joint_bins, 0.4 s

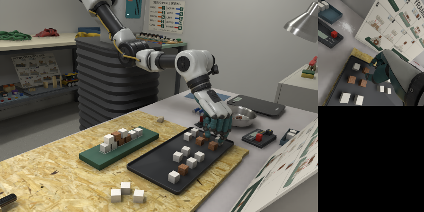R joints 48 -5 56 -5 -63 3, 692 -187 58, 0 -1 -100, 100 0 0, 15, tips 15 26 125, 15 68 126, 7 44 74, -10 40 66, -21 39 59. Torso joints 297. Base. Camera 1059 -803 399, -65 67 -35, 70 71 6

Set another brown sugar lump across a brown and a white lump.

128 128 122 128 134 128 38 128 128 128 128 128 128 128 128 128 128 128 128 128 128 128 128 128 128 128
